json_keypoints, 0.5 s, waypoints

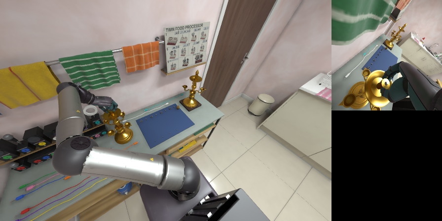R 597 172 1141, 1 1 -100, 0 -100 -1, 22, tips 15 28 124, 25 64 125, 6 66 125, -10 42 56, -22 42 51. Base. Camera 11 116 1654, 58 -35 -74, -52 -86 0
{"arm": {"points": [596.2, 171.1, 1260.7, 597.4, 192.9, 1140.8, 597.4, 150.6, 1140.6], "thumb": [14.8, 28.0, 124.1], "index": [24.6, 64.5, 125.5], "middle": [6.1, 66.1, 124.9], "ring": [-9.8, 41.7, 56.3], "little": [-22.0, 41.9, 51.1]}, "base": [0.0, 0.0, 0.000]}

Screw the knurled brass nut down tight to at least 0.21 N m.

{"arm": {"points": [595.3, 170.5, 1260.7, 598.5, 183.5, 1140.7, 591.4, 157.1, 1140.7], "thumb": [16.3, 46.0, 118.3], "index": [22.6, 56.7, 123.2], "middle": [5.6, 58.7, 122.0], "ring": [-9.9, 41.8, 56.1], "little": [-21.4, 41.2, 51.4]}, "base": [-0.1, 0.0, 0.000]}
